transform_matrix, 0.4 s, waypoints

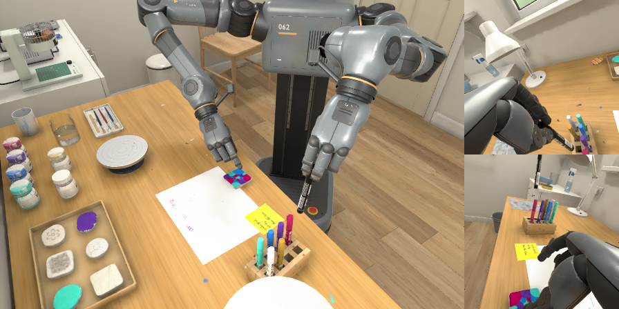R 527 -143 91, -1 42 -91, 95 29 12, 46, tips 17 4 123, 27 89 124, 6 44 75, -13 40 66. L 762 66 298, 1 -17 -99, -98 19 -4, 4, tips 17 -33 123, 24 -54 125, 6 -53 124, -14 -43 57. Camera 1234 49 708, -74 -21 -64, -24 97 -3
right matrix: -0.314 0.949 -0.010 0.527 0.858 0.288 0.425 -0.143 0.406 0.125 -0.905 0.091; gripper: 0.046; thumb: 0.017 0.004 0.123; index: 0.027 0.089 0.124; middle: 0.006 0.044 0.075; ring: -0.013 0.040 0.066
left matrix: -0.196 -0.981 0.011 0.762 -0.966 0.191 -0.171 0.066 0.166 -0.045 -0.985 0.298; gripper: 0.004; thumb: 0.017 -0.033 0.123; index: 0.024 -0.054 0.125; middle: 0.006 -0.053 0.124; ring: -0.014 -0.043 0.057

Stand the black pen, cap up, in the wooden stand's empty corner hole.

right matrix: -0.514 0.857 -0.029 0.508 0.831 0.506 0.229 -0.138 0.211 0.094 -0.973 0.079; thumb: 0.017 0.005 0.124; index: 0.028 0.090 0.125; middle: 0.006 0.044 0.074; ring: -0.013 0.040 0.067
left matrix: -0.187 -0.982 0.006 0.775 -0.974 0.185 -0.133 0.075 0.130 -0.031 -0.991 0.243; gripper: 0.000; thumb: 0.019 -0.044 0.120; index: 0.023 -0.046 0.121; middle: 0.006 -0.051 0.124; ring: -0.013 -0.043 0.057
